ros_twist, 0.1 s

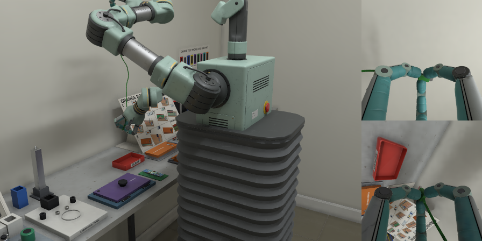R 552 5 193, 71 -10 -70, 70 -4 72, 10, tips 0 -10 131, 13 6 132, -13 5 132. L 551 35 699, 100 4 4, -5 57 82, 10, tips 0 12 132, 11 -3 132, -13 -8 132. Base. Camera -464 1117 679, 52 -81 -29, -84 -54 0

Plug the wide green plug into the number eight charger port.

right_twist: {linear: {x: 0.056, y: -0.207, z: 0.119}, angular: {x: -0.43, y: 0.10, z: 1.22}}
right_gripper: {position: 0.000}
right_thumb: {thumb_x: 0.000, thumb_y: 0.000, thumb_z: 0.000}
right_index: {index_x: 0.000, index_y: 0.000, index_z: 0.000}
right_middle: {middle_x: 0.000, middle_y: 0.000, middle_z: 0.000}
left_twist: {linear: {x: 0.056, y: 0.195, z: -0.121}, angular: {x: -0.93, y: 0.30, z: 0.52}}
left_gripper: {position: 0.000}
left_thumb: {thumb_x: 0.000, thumb_y: 0.000, thumb_z: 0.000}
left_index: {index_x: 0.000, index_y: 0.000, index_z: 0.000}
left_middle: {middle_x: 0.000, middle_y: 0.000, middle_z: 0.000}
cmd_vel: {linear: {x: 0.000, y: 0.000}, angular: {z: 0.00}}
